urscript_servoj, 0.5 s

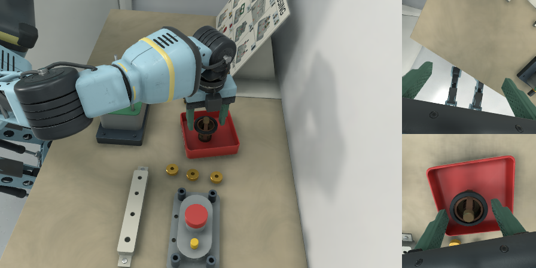R joints -15 128 49 81 115 -86 -65, 568 -418 62, 0 0 -100, 100 -8 0, 68. L joints 155 20 -79 85 -62 112 -107, 471 82 234, 0 0 -100, 0 -100 0, 110. Torso joints 272. Base. Camera 337 -944 661, 26 61 -75, 94 -33 5
servoj([-0.2536, 2.2399, 0.8510, 1.4222, 1.9990, -1.5084, -1.1384]) # right
rq_move(97) # right
servoj([2.7044, 0.3570, -1.3745, 1.4815, -1.0868, 1.9584, -1.8703]) # left
rq_move(0) # left
set_torso([0.272])
set_base([0.000, 0.000, 0.0000])

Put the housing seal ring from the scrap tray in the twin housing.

servoj([-0.2420, 2.2452, 0.8546, 1.4121, 2.0059, -1.5254, -1.1424]) # right
rq_move(135) # right
servoj([2.7044, 0.3576, -1.3743, 1.4823, -1.0865, 1.9583, -1.8700]) # left
